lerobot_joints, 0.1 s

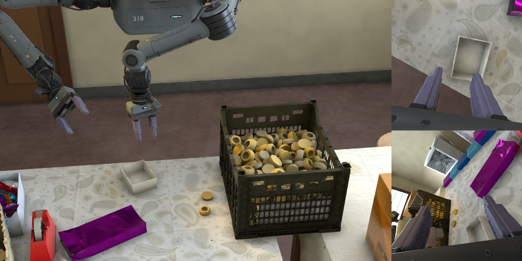R joints -46 96 -28 132 50 0 -77, 365 -298 252, 83 47 -28, 12 -66 -74, 80. L joints 94 -8 -112 96 -72 -6 35, 376 -71 188, 13 5 -99, 37 -93 0, 44. Torso joints 471. Camera 1982 -47 1284, -82 7 -56, 10 100 -1
{"right_j1.pos": -46.3, "right_j2.pos": 96.3, "right_j3.pos": -27.9, "right_j4.pos": 131.6, "right_j5.pos": 50.4, "right_j6.pos": 0.2, "right_j7.pos": -76.7, "right_grip.pos": 85, "left_j1.pos": 93.6, "left_j2.pos": -7.6, "left_j3.pos": -112.2, "left_j4.pos": 96.1, "left_j5.pos": -71.9, "left_j6.pos": -5.6, "left_j7.pos": 34.8, "left_grip.pos": 47, "t1.pos": 470.6}

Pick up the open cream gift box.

{"right_j1.pos": -46.1, "right_j2.pos": 97.7, "right_j3.pos": -28.8, "right_j4.pos": 132.2, "right_j5.pos": 51.7, "right_j6.pos": -0.2, "right_j7.pos": -76.3, "right_grip.pos": 85, "left_j1.pos": 94.1, "left_j2.pos": -7.5, "left_j3.pos": -111.9, "left_j4.pos": 96.5, "left_j5.pos": -72.1, "left_j6.pos": -5.2, "left_j7.pos": 35.1, "left_grip.pos": 47, "t1.pos": 445.1}
